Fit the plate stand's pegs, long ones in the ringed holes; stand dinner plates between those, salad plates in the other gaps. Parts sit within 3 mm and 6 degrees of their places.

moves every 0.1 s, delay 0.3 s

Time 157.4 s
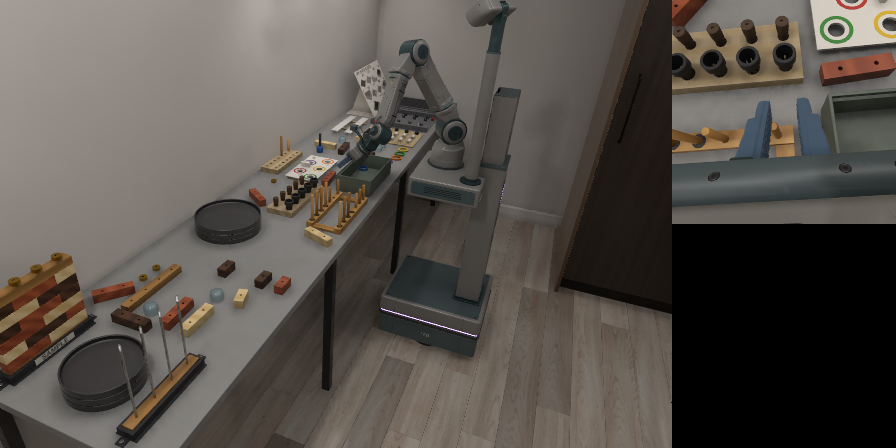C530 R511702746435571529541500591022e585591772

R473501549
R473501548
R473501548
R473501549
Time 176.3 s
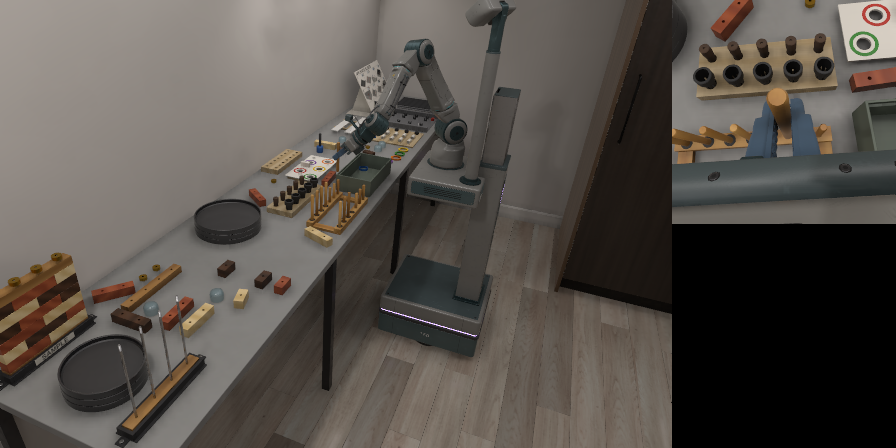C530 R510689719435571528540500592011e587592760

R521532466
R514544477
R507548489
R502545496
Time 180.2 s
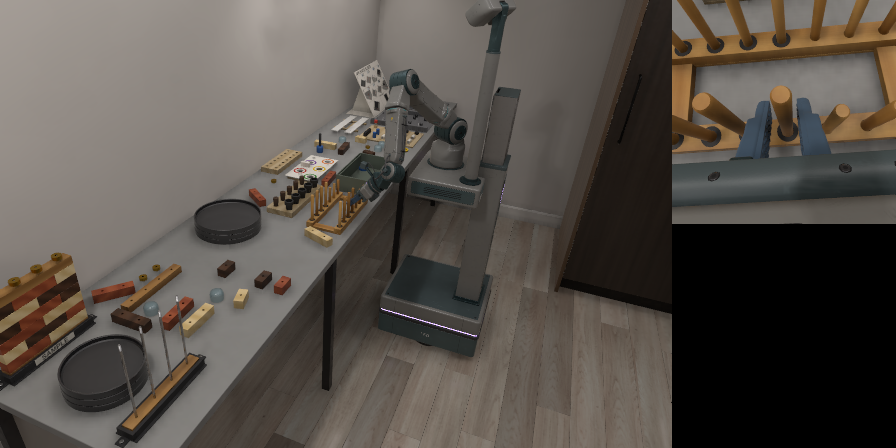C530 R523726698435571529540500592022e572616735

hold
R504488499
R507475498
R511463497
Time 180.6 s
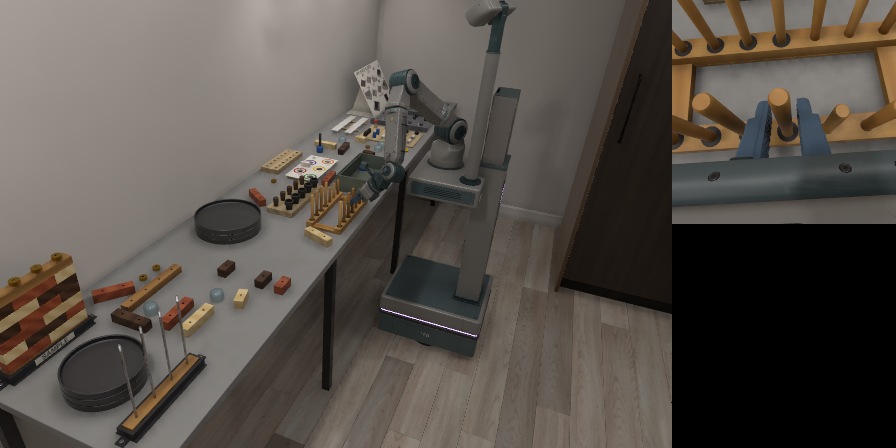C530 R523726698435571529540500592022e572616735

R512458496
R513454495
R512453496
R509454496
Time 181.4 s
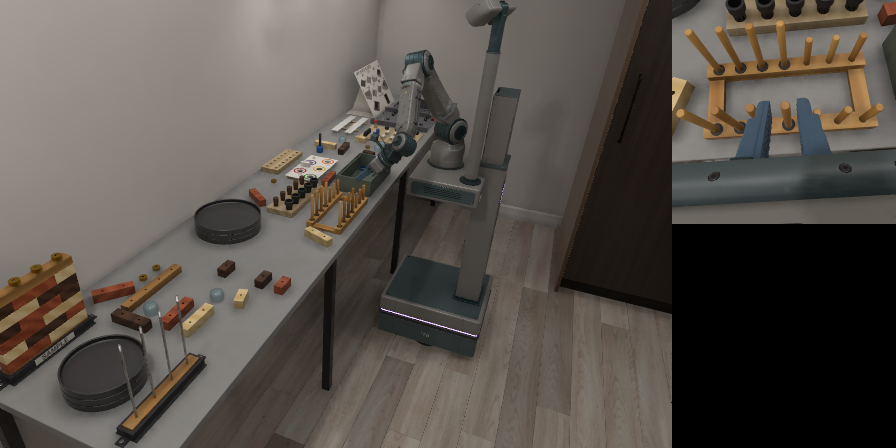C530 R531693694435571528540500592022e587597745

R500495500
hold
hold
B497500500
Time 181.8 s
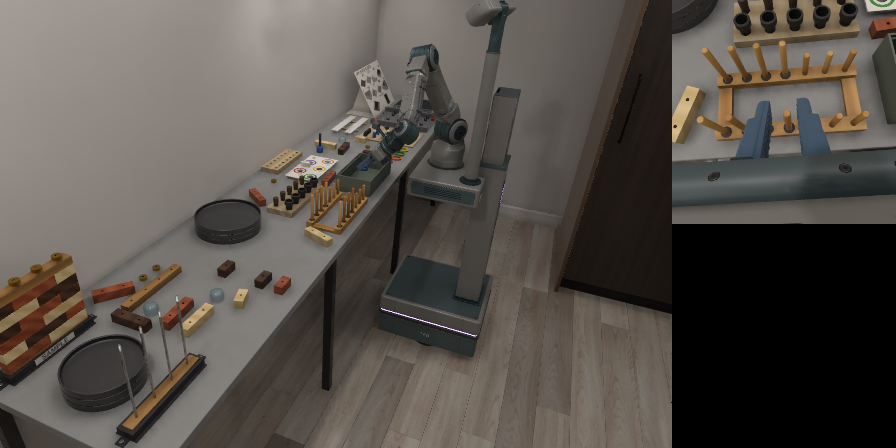C530 R531685694435571528540500592022e590595748

B488500500
B474500500
B460500500
B450500501
B442500501
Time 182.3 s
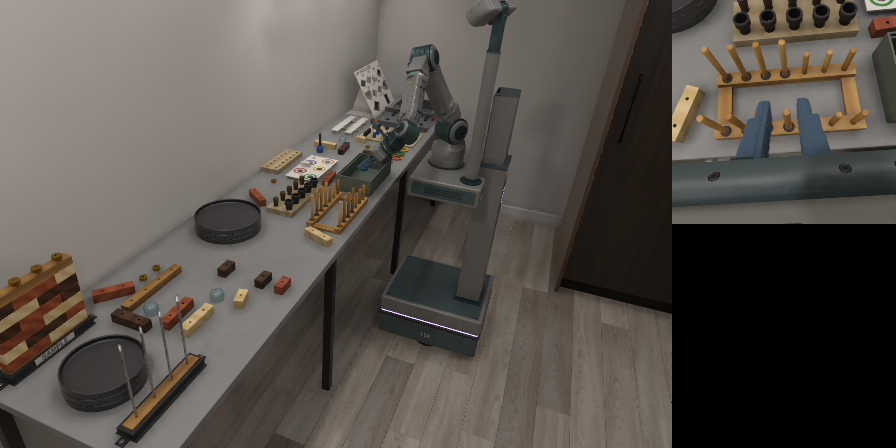C530 R533686693436571529540500592022e594595746

B438500500
B436500500
B438500500
B443500500
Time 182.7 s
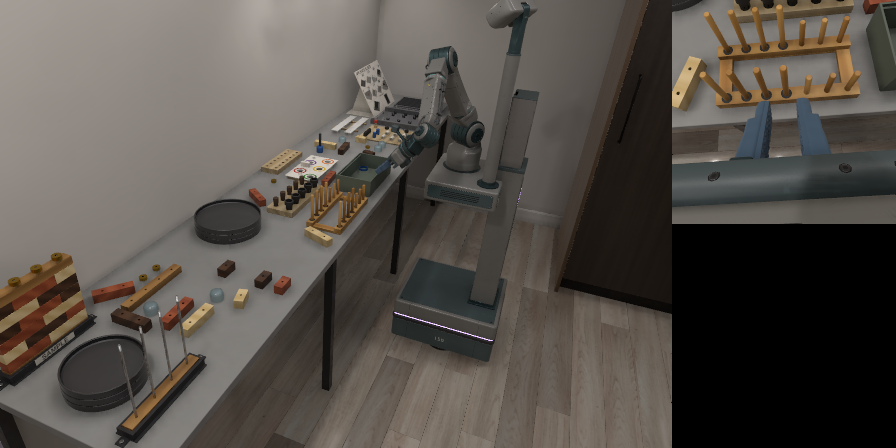C530 R554686684435571528540500592022e616595736

B452500500
B463500500
B476500500
B489500500
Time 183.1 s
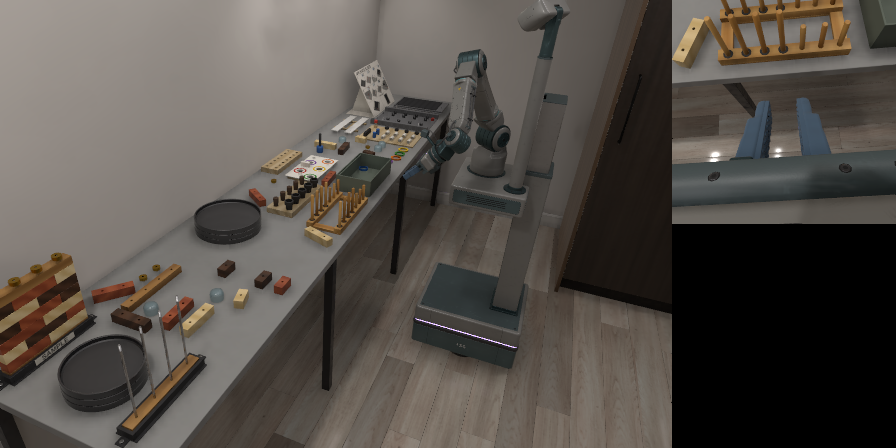C530 R577685674435571529540500592022e638595727

B499500502
B504500508
B506500516
B507500525
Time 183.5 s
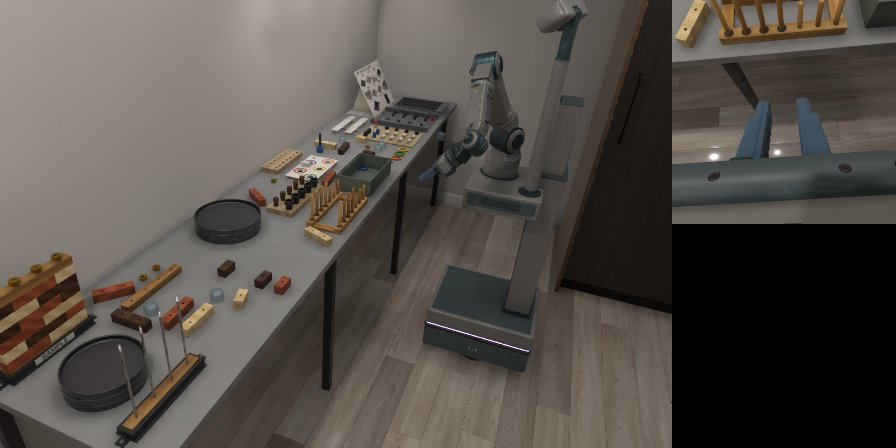C530 R585685670435571528540500592022e644595724

R501500499 B509500532
B512500538
B514501544
R500500500 B516501550
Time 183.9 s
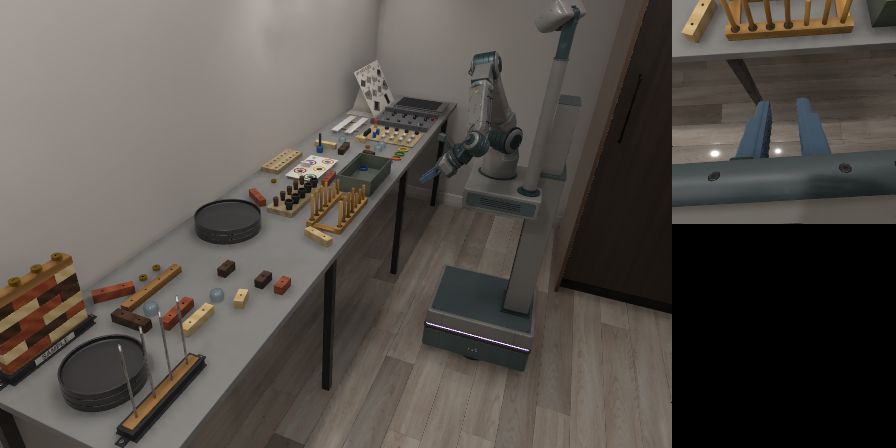C530 R587686666434571525535500594022e643595721

B517501556
B519501560
R500500500 B521501566
B523502570
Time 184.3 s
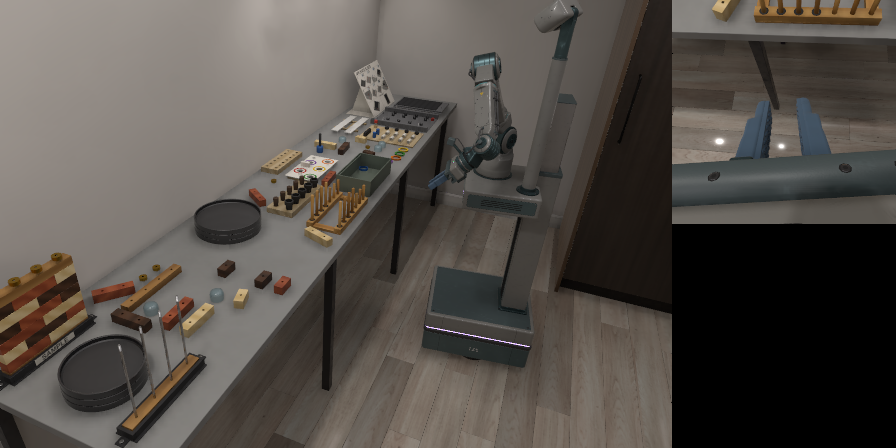C530 R594686653431571516522500597022e641595715

B524502575
B524502578
B525502580
R501500500 B526502582
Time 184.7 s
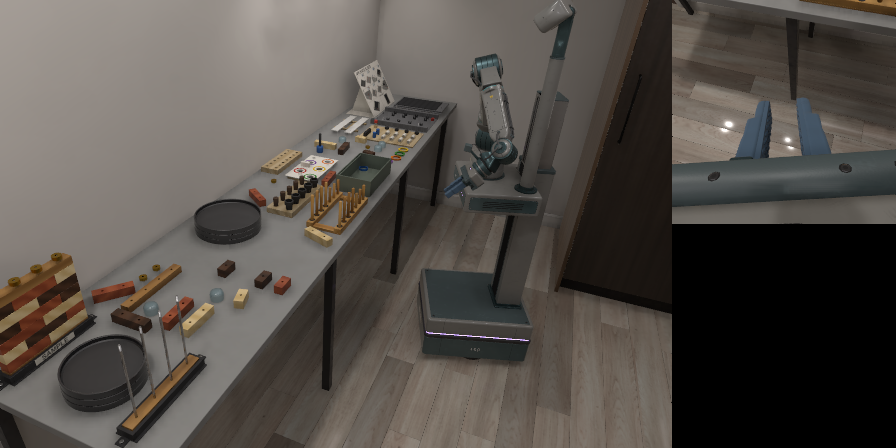C530 R606686636429571502503500600022e641595707

B527502584
B528502586
B528503587
B528503587
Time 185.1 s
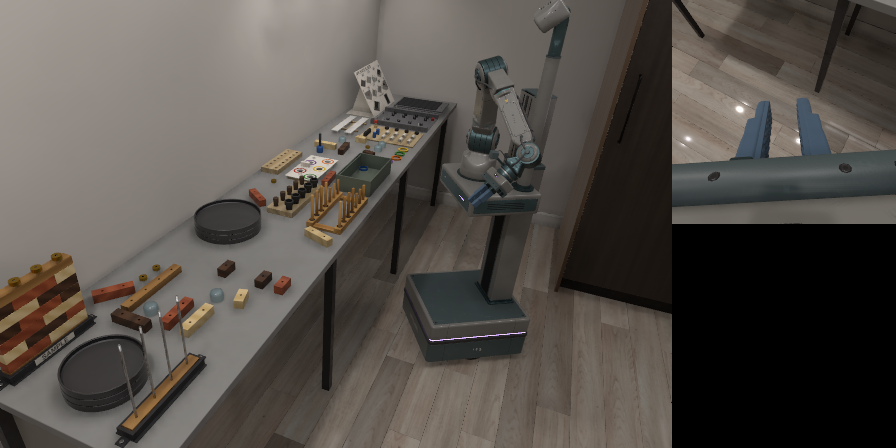C530 R626686620431571485479500598022e642595697

B527503586
B527503583
B526503582
B526502579
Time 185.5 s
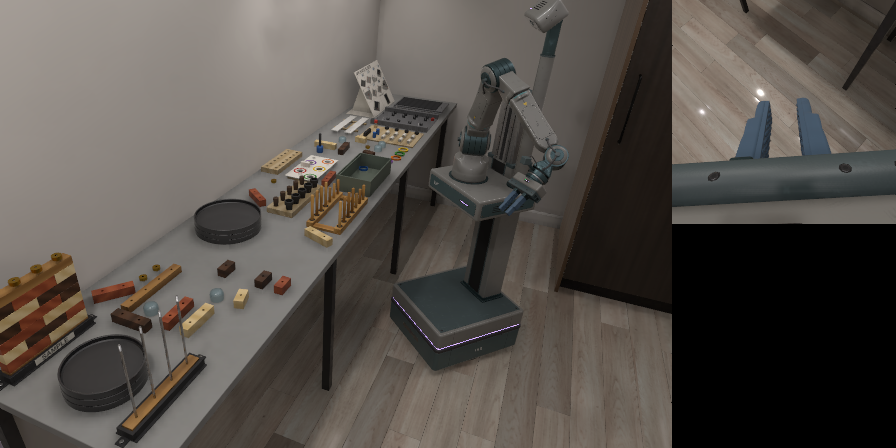C530 R650686608437571468455500589022e647595687

B525502576
B524502574
B522502572
R500499500 B521502566
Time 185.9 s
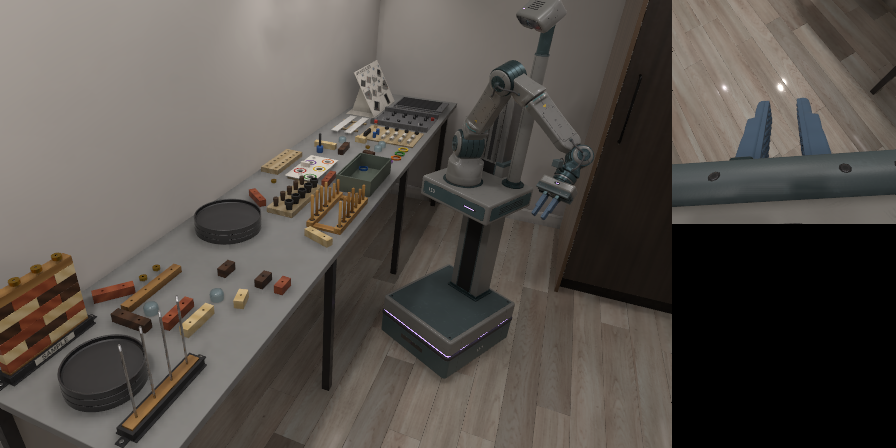C530 R675686603446571454435500576022e653595678

B519502561
B518502556
B516502550
R499500500 B514502544
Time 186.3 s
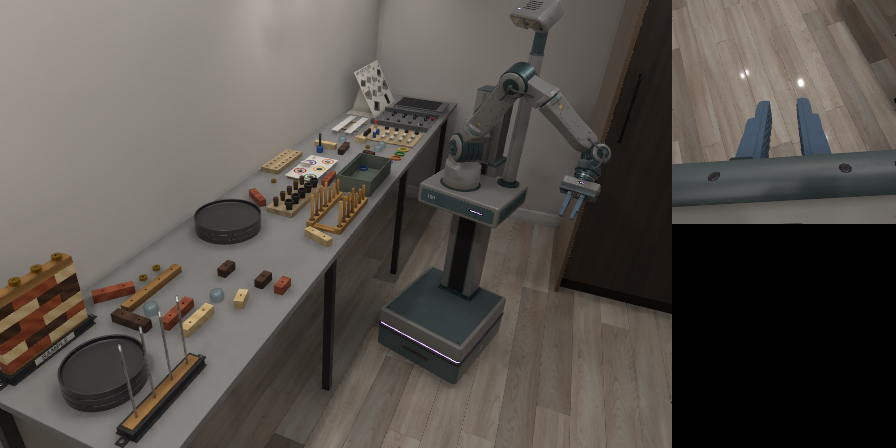C530 R697686604457571444420500560022e659595673

B512501537
B510501532
B507501526
B505501520
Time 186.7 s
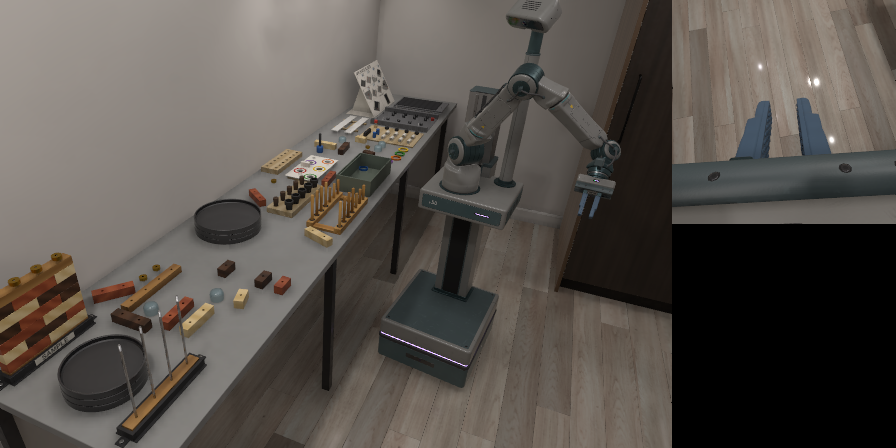C530 R711686607466571438412500548022e664595670

B503501512
R499500500 B502501506
B507501502
B517501501
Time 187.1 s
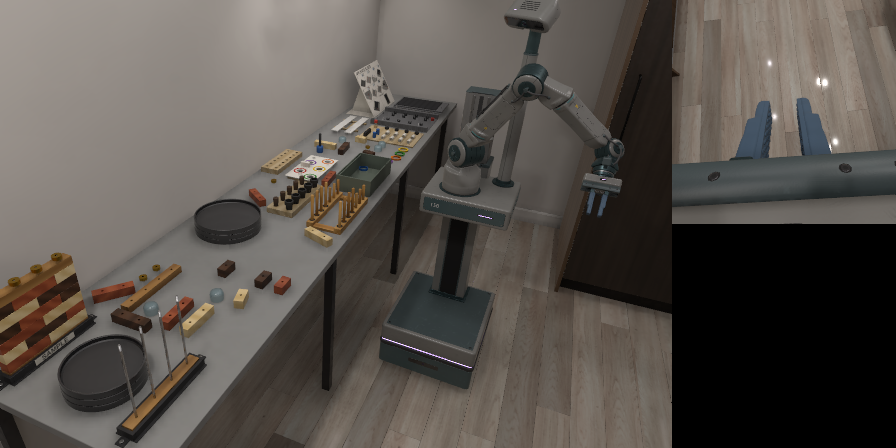C530 R718686609470571436409500542022e666595669

B529501499
B539501493
B549500491
B557500491
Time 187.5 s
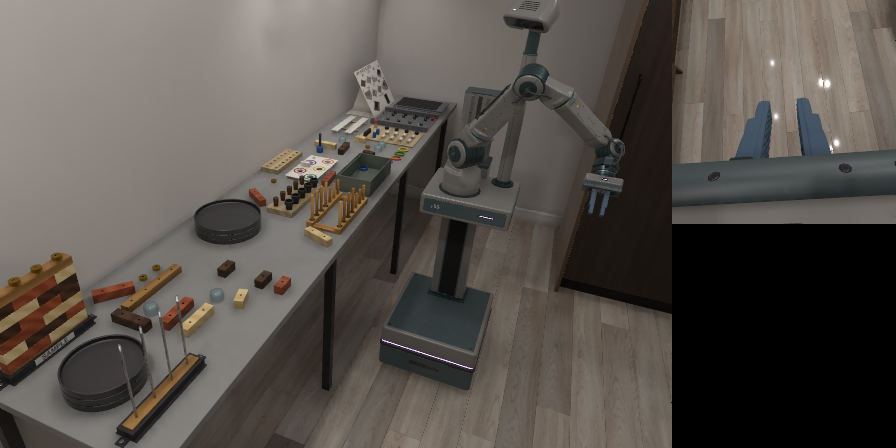C530 R718685607471571435409500540022e664595664

B563499491
B566499492
B568499493
B567499495
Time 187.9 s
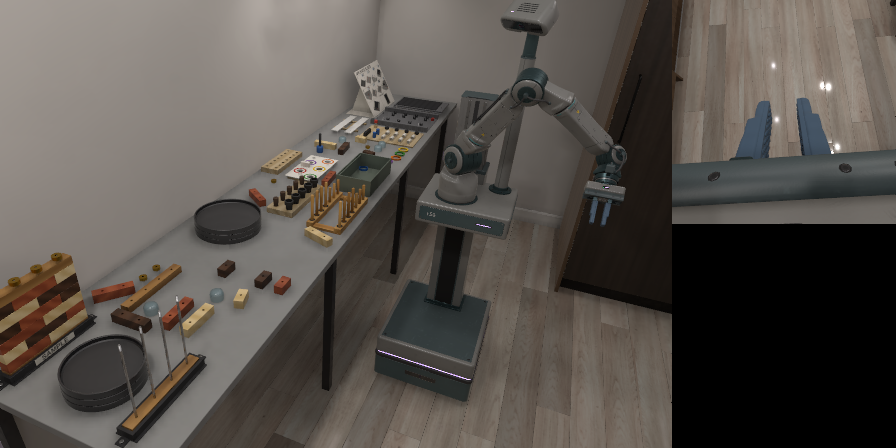C530 R710686587471571435409500541022e655595643

B565498495
B560498495
B554498497
B546498500
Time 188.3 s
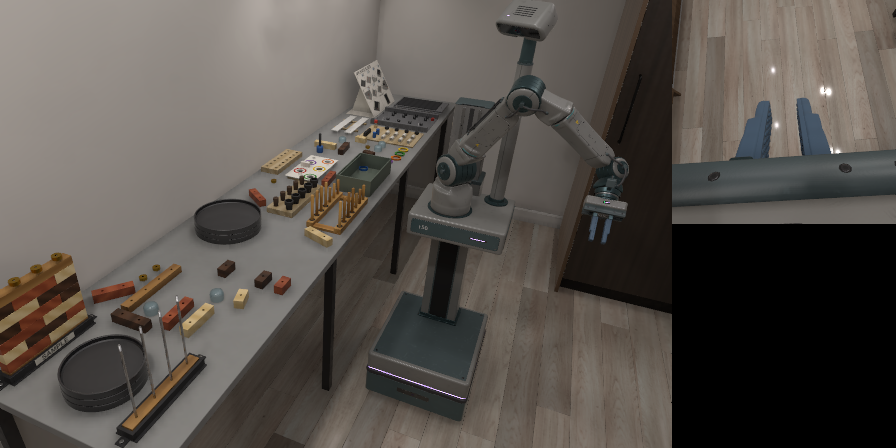C530 R697686560471571436409500541022e643595617

B536498501
B525499502
B513499503
hold
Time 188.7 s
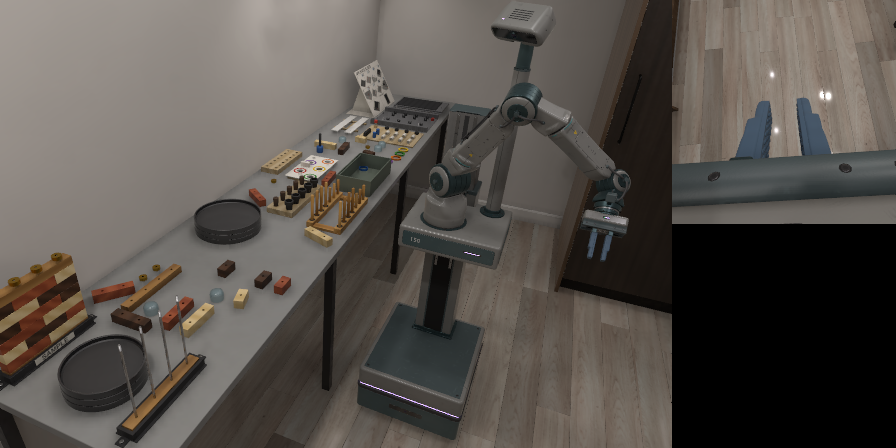C530 R687686539470571436409500542022e634595598

hold
hold
hold
hold
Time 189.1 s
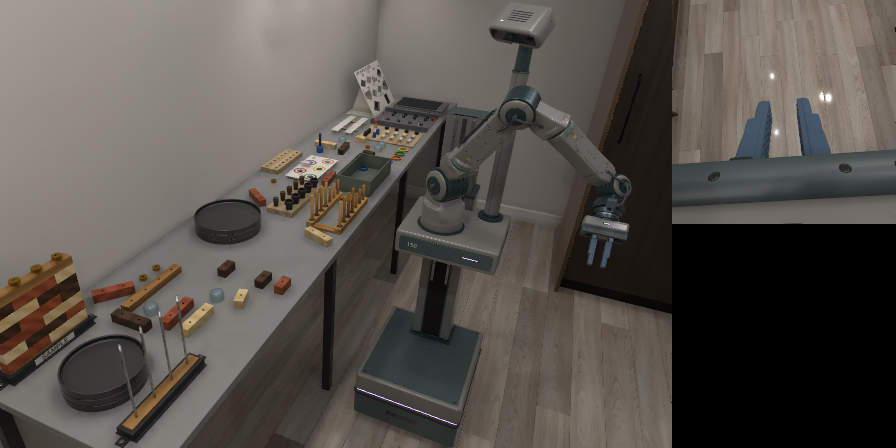C530 R685686535470571436409500542022e633595595

B500500500
R497499498499499501500
R491498494498499502500
R485496490497498504500
R479495487496497506500
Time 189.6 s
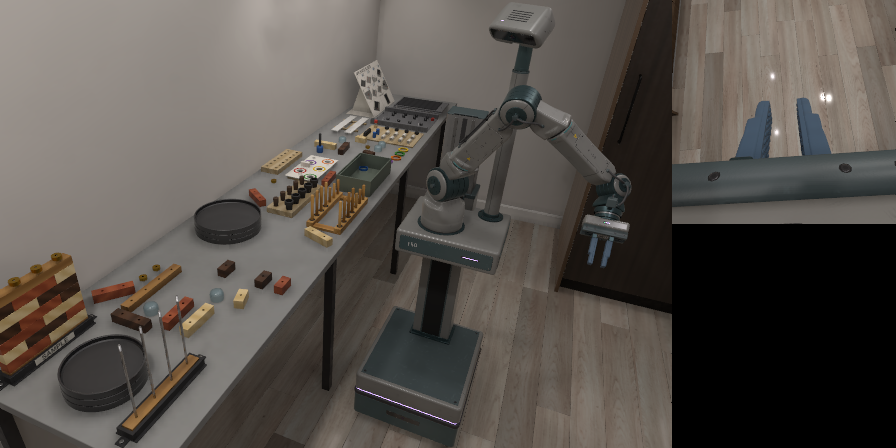C530 R685686535470571436409500542022e633595595

R473494484495496508500e487495501
R467492481495495509500e484494501
R461491480494494511500e482493503
R455490480493492514500e482491505
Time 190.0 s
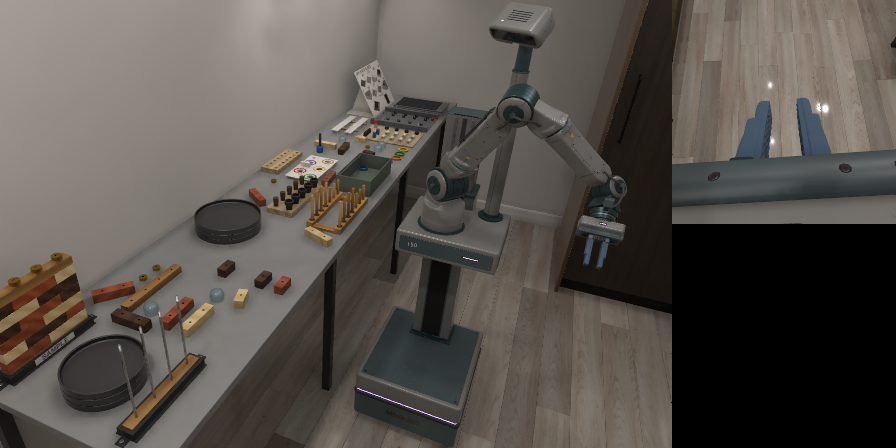C530 R678684531468565431408495538022e630593596

R450489481494492516500e480491506
R445488482494492518500e479491508
R438489485495492520500e477491511
R432490488496493522500e477490512
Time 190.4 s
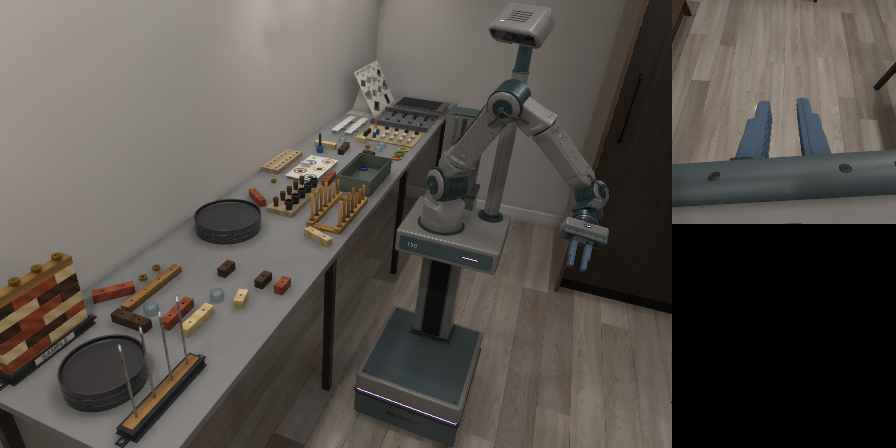C530 R661680523465553423406481530022e622589598

R425491492498495522500e476491513
R418493495500499521500e476492513
R411495500502504520500e477493512
R403496505503509517500e478495510
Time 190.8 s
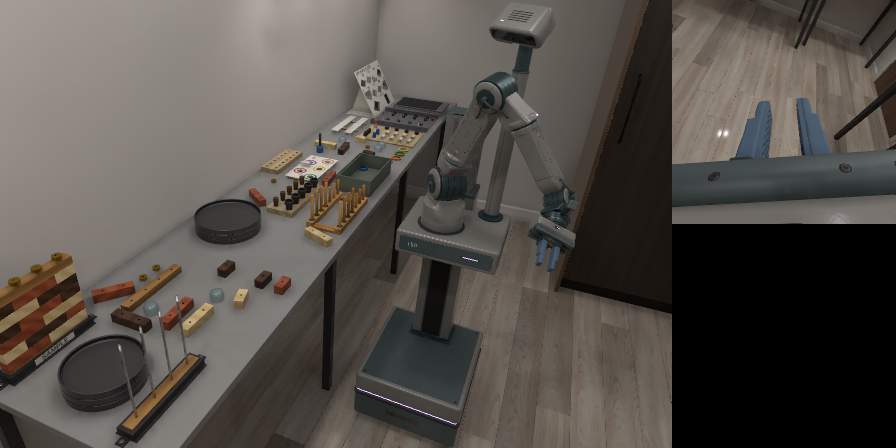C530 R634676518460538416413455521022e612585604

R394497512504515515500e478496509
R386496520505520512500e478497508
R380497530505525509500e478498506
R374498543504530506500e477500504
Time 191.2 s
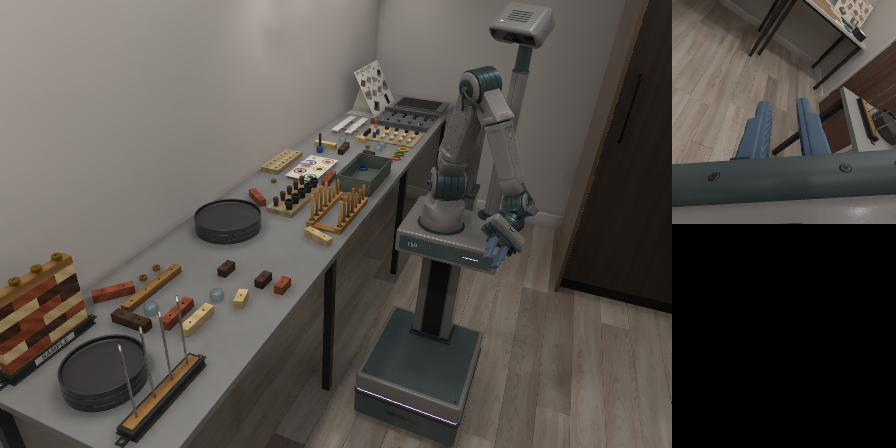C530 R595674520445528421430433525022e602583609

R366501558502534502500
R361504573499539497500
R364508583494541493500
R373512585487540490500e466509490
